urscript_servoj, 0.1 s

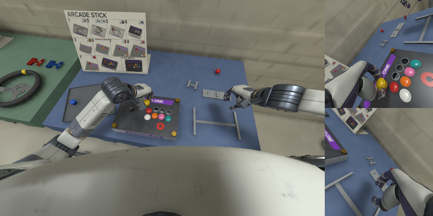R joints 6 102 -36 138 37 -38 65, 384 -337 162, 0 0 -100, 99 15 0, 32, tips 15 23 124, 24 70 125, 6 71 125, -10 40 66, -21 39 59. L joints 22 29 -40 126 32 -83 14, 434 63 126, 0 0 -100, -75 66 0, 27, tips 15 -25 124, 24 -66 125, 7 -67 125, -10 -42 56, -22 -42 51. Torso joints 695. Base. Head -3 62. Camera 114 -3 648, 47 -2 -88, -5 -100 0
servoj([0.1013, 1.7736, -0.6250, 2.4083, 0.6433, -0.6581, 1.1271]) # right
rq_move(169) # right
set_thumb([0.015, 0.023, 0.124]) # right
set_index([0.024, 0.070, 0.125]) # right
set_middle([0.006, 0.071, 0.125]) # right
set_ring([-0.010, 0.040, 0.066]) # right
set_little([-0.021, 0.039, 0.059]) # right
servoj([0.3880, 0.5080, -0.6994, 2.2022, 0.5630, -1.4406, 0.2474]) # left
rq_move(183) # left
set_thumb([0.015, -0.025, 0.124]) # left
set_index([0.024, -0.066, 0.125]) # left
set_middle([0.007, -0.067, 0.125]) # left
set_ring([-0.010, -0.042, 0.056]) # left
set_little([-0.022, -0.042, 0.051]) # left
set_torso([0.695])
set_base([0.000, 0.000, 0.0000])
set_head([-0.0504, 1.0805])

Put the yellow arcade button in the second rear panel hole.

servoj([0.1019, 1.7733, -0.6252, 2.4092, 0.6423, -0.6583, 1.1284]) # right
rq_move(170) # right
set_middle([0.006, 0.070, 0.125]) # right
servoj([0.3895, 0.4053, -0.7943, 2.1809, 0.4435, -1.4672, 0.3004]) # left
rq_move(222) # left
set_thumb([0.016, -0.038, 0.121]) # left
set_index([0.023, -0.059, 0.124]) # left
set_middle([0.006, -0.061, 0.123]) # left
set_ring([-0.011, -0.042, 0.056]) # left
set_little([-0.021, -0.041, 0.052]) # left
set_base([0.000, 0.000, 0.0001])
